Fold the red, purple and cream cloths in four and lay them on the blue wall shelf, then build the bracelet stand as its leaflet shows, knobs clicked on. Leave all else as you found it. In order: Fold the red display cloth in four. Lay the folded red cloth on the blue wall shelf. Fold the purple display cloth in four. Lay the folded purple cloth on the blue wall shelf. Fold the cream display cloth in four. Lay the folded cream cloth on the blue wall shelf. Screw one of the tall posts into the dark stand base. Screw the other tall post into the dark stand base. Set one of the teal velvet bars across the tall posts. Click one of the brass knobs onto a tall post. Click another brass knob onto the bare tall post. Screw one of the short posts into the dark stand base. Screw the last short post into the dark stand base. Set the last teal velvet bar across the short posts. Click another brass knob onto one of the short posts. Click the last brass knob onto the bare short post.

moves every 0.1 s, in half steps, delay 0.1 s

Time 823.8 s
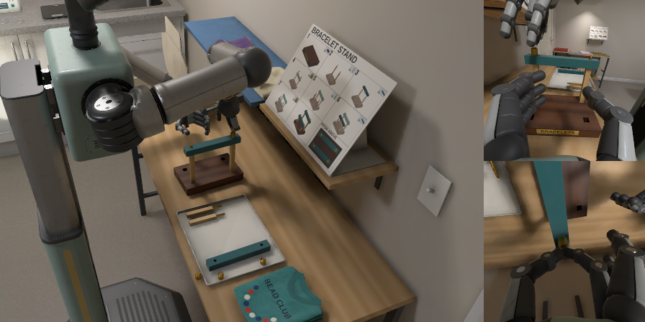C538 R496719582513597521460486590000t500490640i523572647m500503644r477573647e507621502 L462735603546500411411500454059t500539645i523462647m500462647r477462647e373674644

Ri500511496m500504502r500510495
Rt500513494i500515493m500480488r500515493
Rt500528484m500461468
Rt500533476i500503498m500458456r500503498
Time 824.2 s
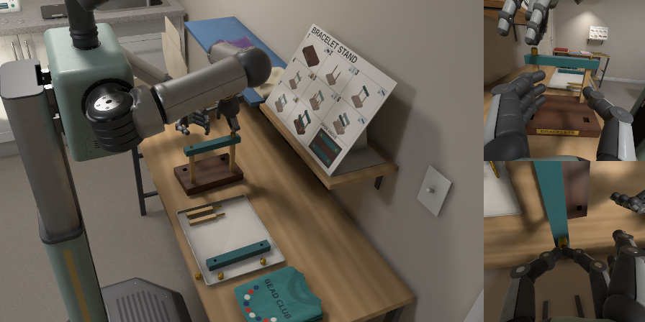C538 R496719582513597521460486590000t500490640i523583643m500502643r477582643e507621502 L462735603546500411411500454059t500539645i523462647m500462647r477463647e373674644

Rt500526482i500493503m500464466r500493503
Rt500520487i500493504m500469475
Rt500513492i500493503m500476483r500493503
Rt500507496i500493503m500484490r500493503
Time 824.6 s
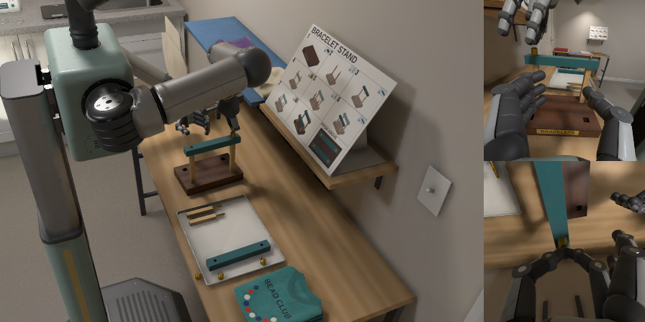C538 R496719582513597521460486590000t500492639i523579644m500502643r477578645e507621502 L462735603546500411411500454059t500539645i523462647m500462647r477463647e373674644

Rt500502499i500493503m500492496r500493503
Rt500497501i500493503m500501501r500493503
Rt500495502i500498501m500505503r500499501
Ri500508497r500508497
